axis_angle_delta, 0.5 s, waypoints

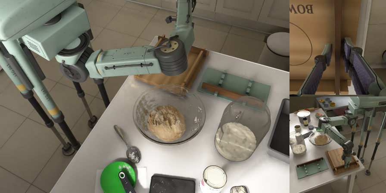R 397 471 51, 0 0 -100, -14 99 0, 22. Base. Camera 854 -354 912, -39 44 -81, 80 60 -6

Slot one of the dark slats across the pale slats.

position: 0.0 0.0 2.1; rotation: 0.14 -0.96 0.23 0.2; gripper: 2.4
